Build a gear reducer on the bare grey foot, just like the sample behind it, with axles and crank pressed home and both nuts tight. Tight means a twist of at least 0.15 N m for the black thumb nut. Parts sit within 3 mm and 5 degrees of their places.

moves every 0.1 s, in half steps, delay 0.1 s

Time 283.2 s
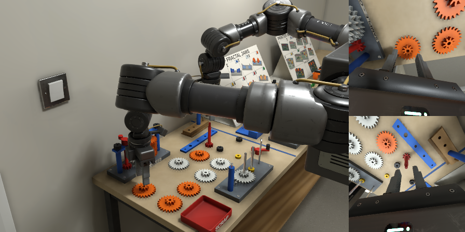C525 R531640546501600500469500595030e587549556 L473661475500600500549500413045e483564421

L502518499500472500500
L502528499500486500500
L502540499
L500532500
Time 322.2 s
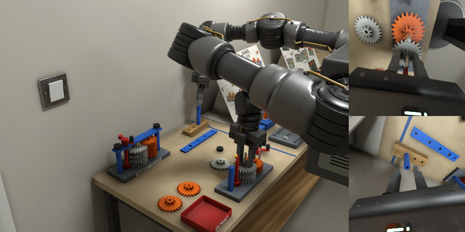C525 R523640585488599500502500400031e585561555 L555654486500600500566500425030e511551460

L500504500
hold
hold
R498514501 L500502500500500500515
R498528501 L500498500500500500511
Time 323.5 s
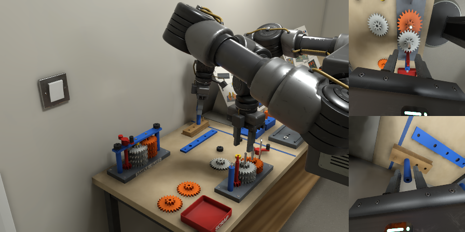C525 R523653585488599500502500400029e583570553 L551637485500600501565501424041e509539454

R500482500 L401492454500508500500
R502462499 L400498452500508500500
R505440496501498502500 L401508454498508501500
R510430484500492500500 L403518454498508501500
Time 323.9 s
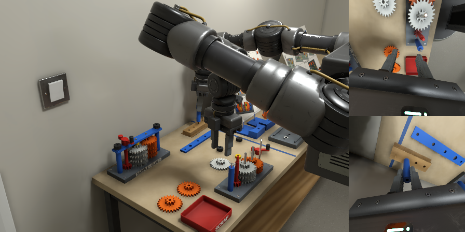C525 R522648585488599500502500400017e583567554 L532636475500600501561500421046e497536438

R524434463500482500500 L406532455500506500500e455522426
R537444440498472501500e568442554 L406544457500506500500
R548452421498462501500e576442553 L409554460500508500500
R554458413497458499500e564436534 L414556461
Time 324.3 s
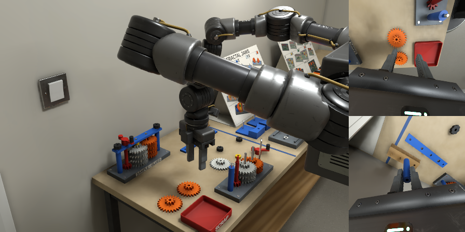C525 R528635576487599499516501401017e593556563 L513643466501600500557500418046e487540423

R556460408497456499500 L418558461501506502500
R558462408499458498500 L426556465501506502500
R558466406499456498500 L448554477
R560472405497454499500 L474548490
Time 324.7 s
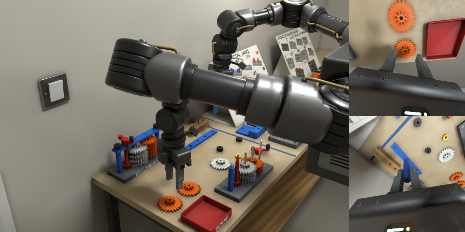C525 R539627559488599496544502410017e605546569 L497654459500600500553500415046e482549412

R562480404497452499500e525474507 L493530498e494536494
R563486404497454499500 L497512499e496528493
R563492402499454498500 L500502500
R560498401499454498500
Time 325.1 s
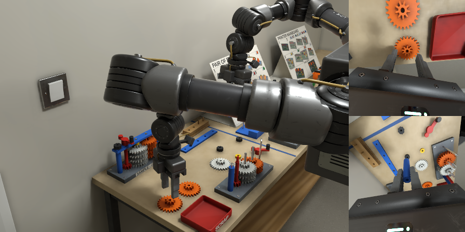C525 R551623540490599492570501428017e611540571 L495660458500600500553500415046e480556410

R560504401499452498500
R561512403497452497500e482494489
R558514406497454497500
R555514411497458499500
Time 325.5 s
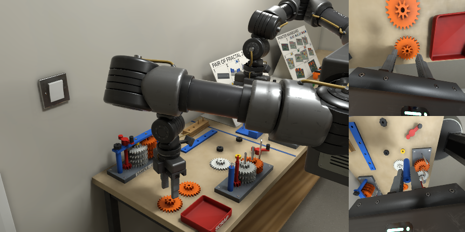C525 R563624521494599490589501454017e610539570 L495660458500600500553500415046e480557409

R544510427499466498500
R533508447499476498500
R518504471499486498500
R508502487
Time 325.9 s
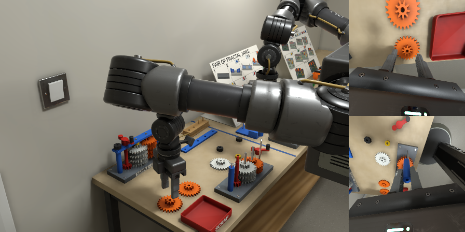C525 R572626508497599489597500474017e604539566 L495660458500600500553500415046e480557410

hold
hold
hold
R500508500
R498516501
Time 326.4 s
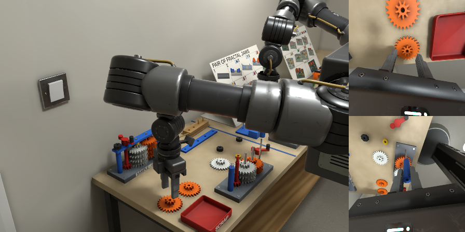C525 R572626507497599488597500475017e603539566 L495660458500600500553500415046e480557410

R498520501
R500516500
R500510500
hold
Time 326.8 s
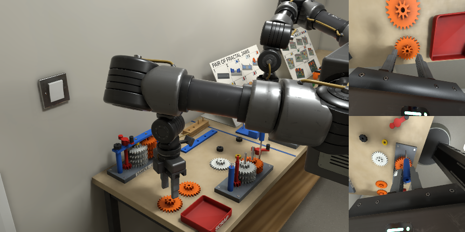C525 R572630507497599488597500475017e602542566 L495660458500600500553500415046e480557410

hold
hold
R502518499 L499514498
R502538499 L501530497
R500564500 L501542497
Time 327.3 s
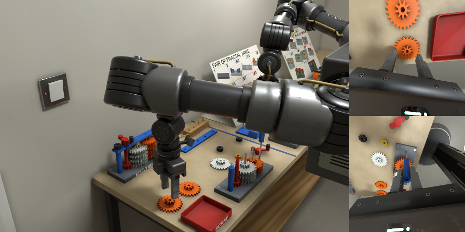C525 R572632507497599488597500475017e601543566 L495661458500600500553500415046e480557410

R501578502e482562504 L499540498
R501582502e484566501 L499528498
R501574502e490564503 L500512500500500500460
R500556500e492550501 L502502499500500500460
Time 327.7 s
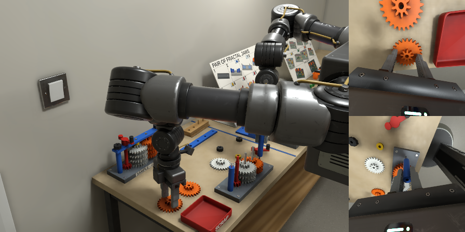C525 R572647507498599488597499475017e598555566 L495668458500600500553500415046e480562411

R501538502501500502515e496530499 L502496499500500500460
R501518502499500503511 L500480500500500500460
R500504500 L502462499500500500469
R502480499500500500500 L503432501
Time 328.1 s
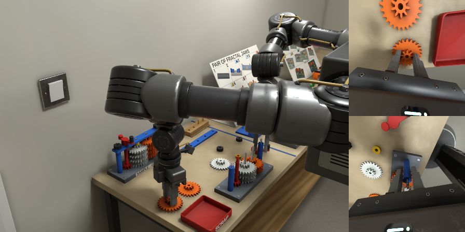C525 R572654507497599488597500475030e597562566 L495666458500600500553500415030e480562410

R502458499 L506412504
R500436500 L523404513500496500500
R503426503500502500500 L545410523500490500500e518434522
R510436518502510499500 L569426539500486500500
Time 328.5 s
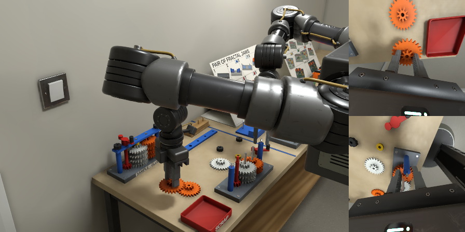C525 R572645507497599489597501475028e598556567 L498649459500600501555501416030e480551408

R521456537501522497503 L585440548500482500500
R535484562505538496500 L594454551497480499500
R546502584507550496505 L595460553497480499500
R554512596507558496500e585500542 L597468553499480498500e545474582
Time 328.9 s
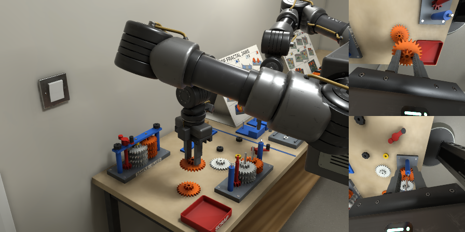C525 R577637516496600492591500458033e606548570 L515638469500600500565500424030e486542420

R555512600507562496500 L597476553500480500500
R554512596508560493500 L599486554500478500500
R551510586506554494500e576488522 L602496555500478500500
R539508569504542494500e559484513 L599506554502478499500
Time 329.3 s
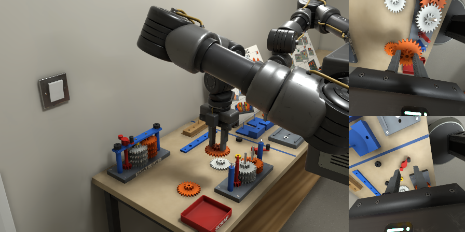C525 R587640535498600498566500425033e624548579 L534633480500600500575500434030e495538437

R526504548503528497505e542488507 L599512554502480499500
R514504523503514497500 L596518551502480499500
R504500507501506497500 L591518548500482500500
R500500500499502498497 L574516539500484500500
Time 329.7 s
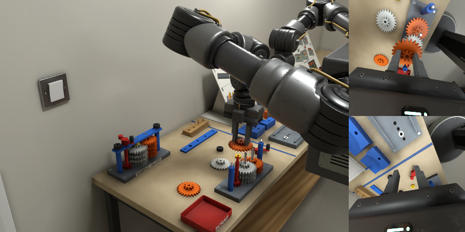C525 R592641544499600500552500414038e633546581 L554636491499600500584500446030e508541455

R499500498500500500500 L552512530501490497500
L528506514501494497500
L510502505
hold
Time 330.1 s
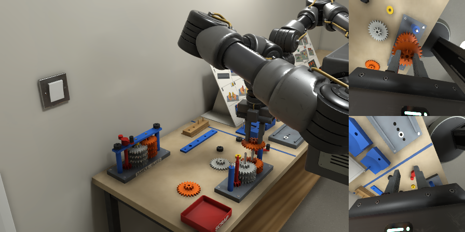C525 R592641544500600500551500414035e632546581 L563638496500600500587500451030e517544463

L500500500
hold
hold
L500506500
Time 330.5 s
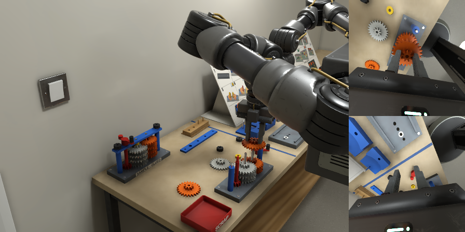C525 R592641544500600500551500414035e632546581 L563638496500600500587500451030e517544464

L500514500
L500518500e506504504
L500516500e506504504
L500508500e503506503
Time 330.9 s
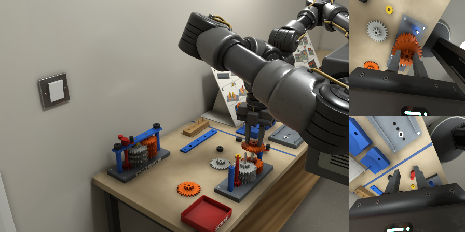C525 R592641544500600500551500414035e632546581 L563641496500600500587500451030e518546464

L500504500
hold
hold
hold
L500518500
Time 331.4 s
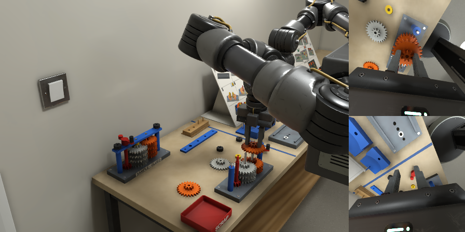C525 R592641544500600500551500414035e632546581 L563642496500600500587500451030e518546464

L500538500
L501546502
L501542502
L500532500
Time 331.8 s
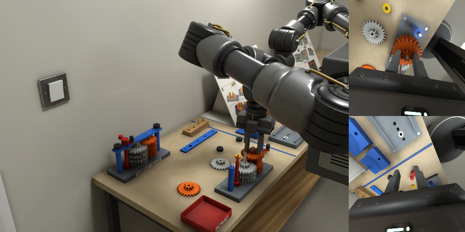C525 R592641544500600500551500414035e632546581 L563649496500600500587499451030e518551466

L500526500
hold
hold
L500502500
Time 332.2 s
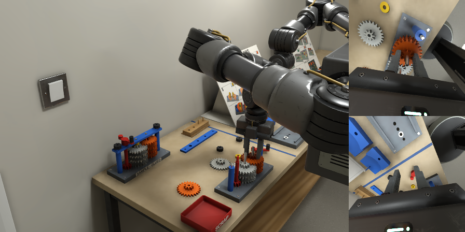C525 R592641544500600500551500414035e632546581 L563653496500600500587500451030e518555466

hold
hold
L500500500
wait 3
L500500500500500500514
L500500500500500500511
hold
hold
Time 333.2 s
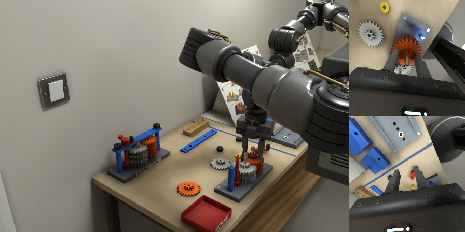C525 R592641544500600500551500414035e632546581 L563653496500600500587500451044e518555466

L500494500
L500480500
L500460500501498502500
L500438500
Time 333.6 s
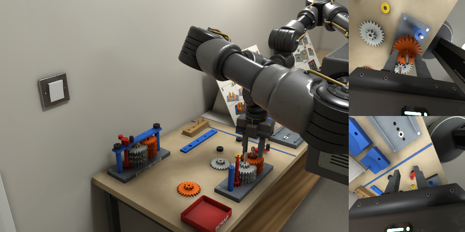C525 R592641544500600500551500414035e632546581 L563650496500600500587500451041e518554466

L493430504
L478442516
L459466528499496498505
L440494541499494498500
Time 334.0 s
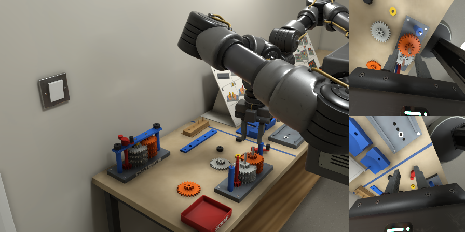C525 R592641544500600500551500414035e632546581 L560638498500600500588501452041e517545464

L431522546500494500503e487512494
L436552542500496500500
L447572536500496500500
L454584532
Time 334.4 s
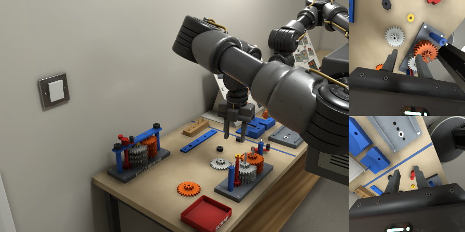C525 R592641544500600500551500414035e632546581 L548644506501600500590499455044e514547462

L461578527501496502500
L469564521
L480544515
L490522508
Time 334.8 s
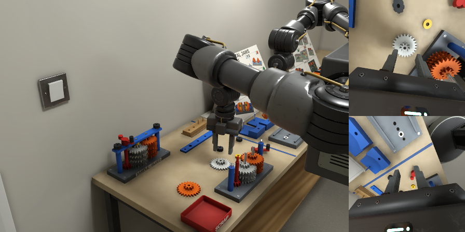C525 R592641544500600500551500414035e632546581 L540658511500600499591500458044e514559464

L496508501502500499504
hold
hold
hold
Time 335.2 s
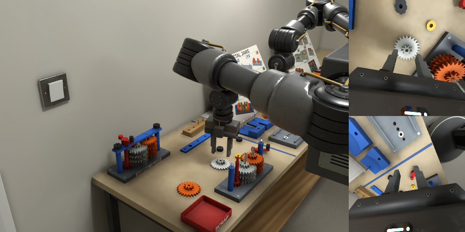C525 R592641544500600500551500414035e632546581 L539660512500600500591500458048e514561464

L501498502501500502497
hold
L500500500500500500500
hold
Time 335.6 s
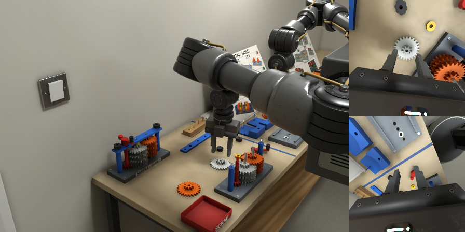C525 R592641544500600500551500414035e632546581 L539660512500600500591500458045e514561464

hold
hold
L502514499
L502530499
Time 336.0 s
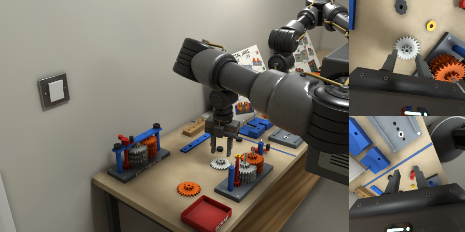C525 R592641544500600500551500414035e632546581 L539660512500600500591500458045e514561464

L499542498e506522506
L497540499e504520507
L499526498e501516504
L500512500
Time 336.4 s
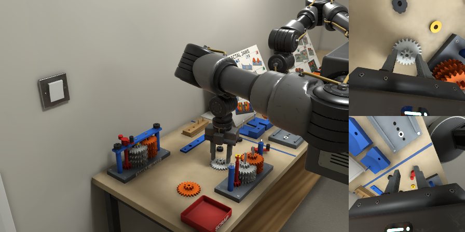C525 R592641544500600500551500414035e632546581 L539668512500600500591500458045e515565465

R500498500
L500498500500500500460
L502500499500500500460
L502500499500500500460
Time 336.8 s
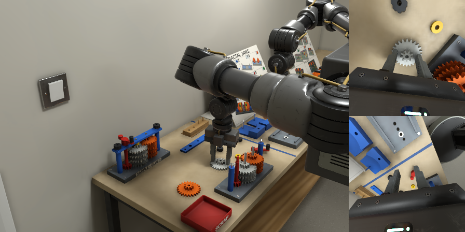C525 R592641544500600500551500414035e633546581 L539668512500600500591500458037e515567465

L500500500500500500469
L500498500
L500482500
L499462498
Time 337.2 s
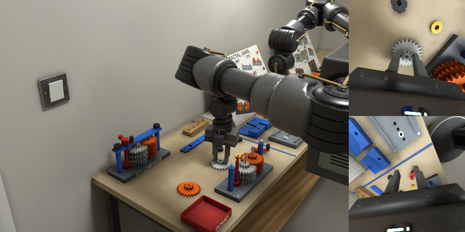C525 R592641544500600500551500414035e633546581 L539668512500600500591500458030e515567465

L503434495
L506414487
L515400476500502500500
L523400461500504500500e488422476
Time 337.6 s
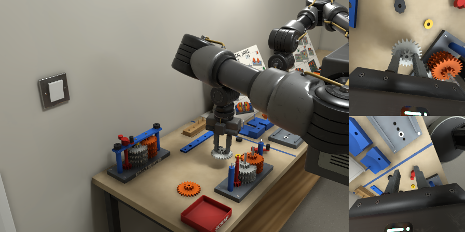C525 R592641544500600500551500414035e633546581 L540654511500600501591500458030e513558464

L533410445498504501500
L541428432498504501500
L548454421497506499500
L549482419499506498500
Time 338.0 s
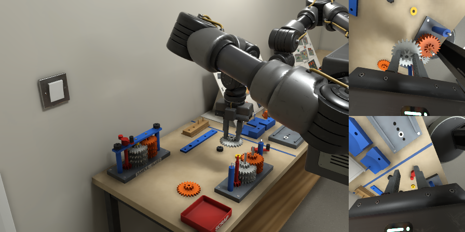C525 R592641544500600500551500414035e633546581 L547637499499600501589501455030e510545458

L541504432499506498500
L531512448
L518510471e503502503
L509504489498502501500
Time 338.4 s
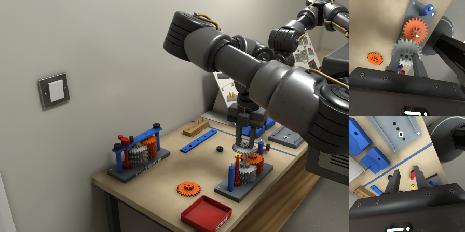C525 R592641544500600500551500414035e633546581 L555638487500600501588500452030e508544456

hold
hold
hold
L500508500
L500516500
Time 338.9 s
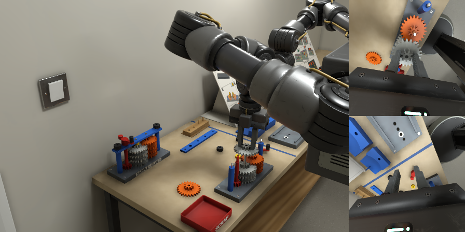C525 R592641544500600500551500414035e632546581 L555638486500600500587500451030e509543457

L500520500
L500516500
L500510500
L500504500
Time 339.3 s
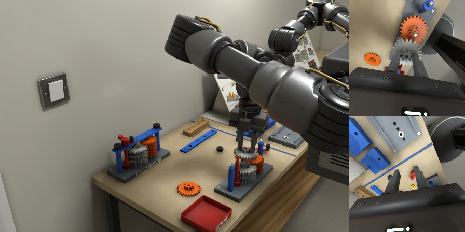C525 R592641544500600500551500414035e632546581 L555641486500600500587500451030e509546457

hold
hold
L500514500
L500530500
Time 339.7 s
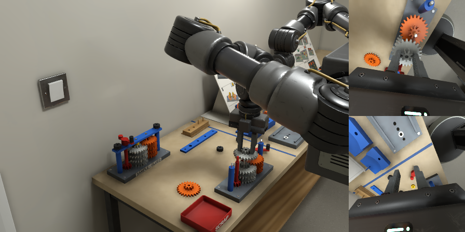C525 R592641544500600500551500414035e632546581 L555642486500600500587500451030e509546457

L500536500
L500532500
L500524500
L500520500
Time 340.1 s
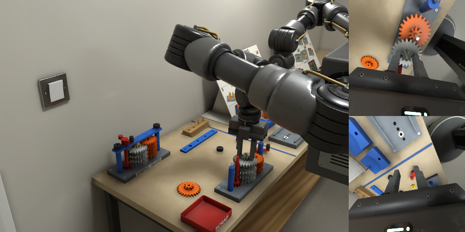C525 R592641544500600500551500414035e632546581 L555649486500600500587500451030e509551459

L500512500
hold
hold
L500500500
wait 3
L500500500500500500515
L500500500500500500511
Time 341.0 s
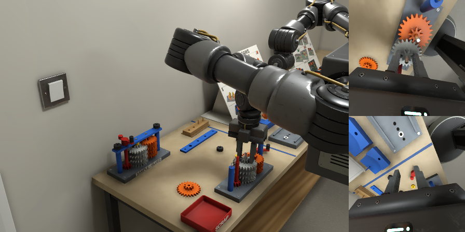C525 R592641544500600500551500414035e632546581 L555650486500600500587500451030e509554459

hold
hold
L500494500
L500480500
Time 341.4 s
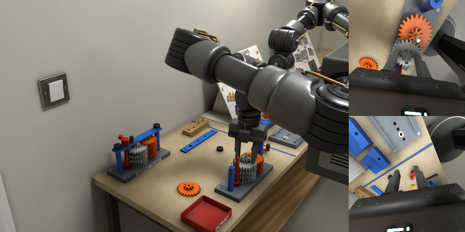C525 R592641544500600500551500414035e632546581 L555650487500600500587500451041e509554459

L499460498
L496442499500498500500
L484438497500492500500
L464452493500484500500
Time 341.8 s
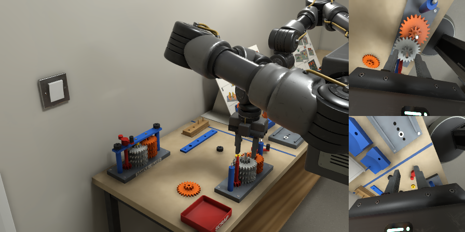C525 R592641544500600500551500414035e632546581 L555644486500600500588500452041e508548457

L439474486500476500505
L414492482500466500500
L401508480500462500503e442504432
L398526478500460500500e442518432
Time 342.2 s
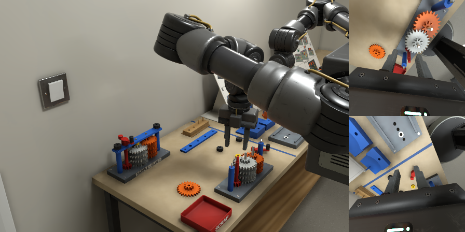C525 R592641544500600500551500414035e632546581 L544637484500600500594500466046e501544448

L405542480500462500500e449532441
L412560480500464500500e456546449
L419570482500468500500
L427572484500470500500
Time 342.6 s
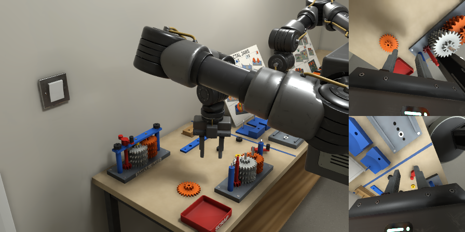C525 R592641544500600500551500414035e632546581 L525644480500600500600500492044e491549436

L437564487501474502504
L452550488501480502500
L468532493501486502500
L482516497
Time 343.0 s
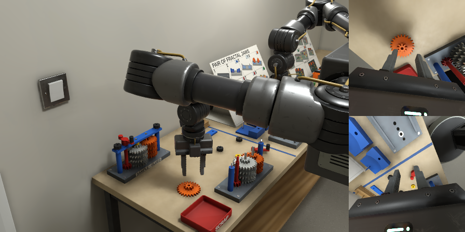C525 R592641544500600500551500414035e633546581 L512658477500600500599500510048e486560430

L494506500
hold
hold
L499516498500500500503
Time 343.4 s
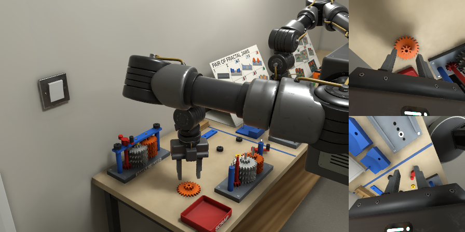C525 R592641544500600500551500414035e632546581 L510660476500600500599500513048e486561429

L499532498
L499542496500498500495
L499538498
L500526500
